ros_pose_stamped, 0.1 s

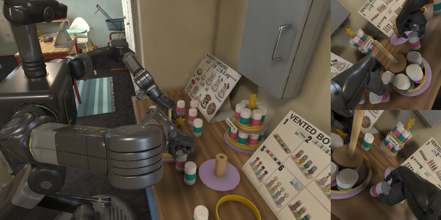R 473 -133 97, 0 0 -100, 99 17 0, 25, tips 15 19 124, 15 73 126, 6 44 74, -10 40 66, -22 39 59. L 466 60 116, 0 -1 -100, -86 50 0, 23, tips 16 -20 124, 14 -71 125, 6 -45 62, -10 -43 56, -22 -42 51. Base. Camera 277 -700 675, 20 82 -53, 97 -24 -2
right_pose: {position: {x: 0.4734, y: -0.1330, z: 0.0970}, orientation: {x: -0.644, y: -0.765, z: 0.001, w: 0.000}}
right_gripper: {position: 0.0246}
right_thumb: {thumb_x: 0.0153, thumb_y: 0.0187, thumb_z: 0.1242}
right_index: {index_x: 0.0154, index_y: 0.0729, index_z: 0.1258}
right_middle: {middle_x: 0.0063, middle_y: 0.0437, middle_z: 0.0740}
right_ring: {ring_x: -0.0099, ring_y: 0.0401, ring_z: 0.0664}
right_little: {little_x: -0.0216, little_y: 0.0389, little_z: 0.0592}
left_pose: {position: {x: 0.4656, y: 0.0596, z: 0.1164}, orientation: {x: 0.499, y: -0.867, z: 0.004, w: 0.004}}
left_gripper: {position: 0.0226}
left_thumb: {thumb_x: 0.0159, thumb_y: -0.0204, thumb_z: 0.1242}
left_index: {index_x: 0.0142, index_y: -0.0712, index_z: 0.1252}
left_middle: {middle_x: 0.0064, middle_y: -0.0447, middle_z: 0.0625}
left_ring: {ring_x: -0.0103, ring_y: -0.0432, ring_z: 0.0558}
left_little: {little_x: -0.0220, little_y: -0.0419, little_z: 0.0511}
base: {forward: 0.0000, left: 0.0000, turn_left: 0.000}

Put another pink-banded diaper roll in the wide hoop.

right_pose: {position: {x: 0.4734, y: -0.1327, z: 0.0972}, orientation: {x: -0.644, y: -0.765, z: 0.001, w: 0.000}}
right_gripper: {position: 0.0228}
right_thumb: {thumb_x: 0.0148, thumb_y: 0.0211, thumb_z: 0.1242}
right_index: {index_x: 0.0154, index_y: 0.0705, index_z: 0.1257}
right_middle: {middle_x: 0.0063, middle_y: 0.0437, middle_z: 0.0737}
right_ring: {ring_x: -0.0100, ring_y: 0.0404, ring_z: 0.0659}
right_little: {little_x: -0.0216, little_y: 0.0394, little_z: 0.0590}
left_pose: {position: {x: 0.4668, y: 0.0596, z: 0.1091}, orientation: {x: 0.499, y: -0.867, z: 0.003, w: 0.000}}
left_gripper: {position: 0.0236}
left_thumb: {thumb_x: 0.0160, thumb_y: -0.0203, thumb_z: 0.1242}
left_index: {index_x: 0.0144, index_y: -0.0728, index_z: 0.1252}
left_middle: {middle_x: 0.0064, middle_y: -0.0442, middle_z: 0.0627}
left_ring: {ring_x: -0.0107, ring_y: -0.0428, ring_z: 0.0553}
left_little: {little_x: -0.0214, little_y: -0.0411, little_z: 0.0513}
base: {forward: 0.0000, left: -0.0001, turn_left: 0.000}
